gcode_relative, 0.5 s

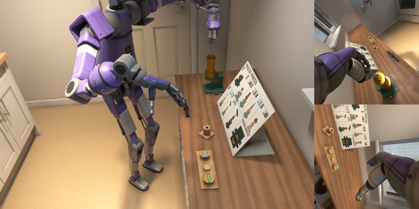R 537 -369 371, 57 -40 -72, 57 82 0, 96, tips 15 -12 123, 21 106 124, 4 106 125, -13 107 122. L 400 298 333, -1 1 -100, -55 83 1, 17, tips 16 -31 124, 24 -63 125, 5 -63 124, -10 -41 57. Base. Camera 1013 -1019 1014, -49 62 -61, 82 56 -9

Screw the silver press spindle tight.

T2 G91 G1 X0.0 Y0.3 Z-0.3 A-0.1 B-0.2 C-54.9 S2.1
T2 M100 (ring) -1.0 -1.7 -1.4
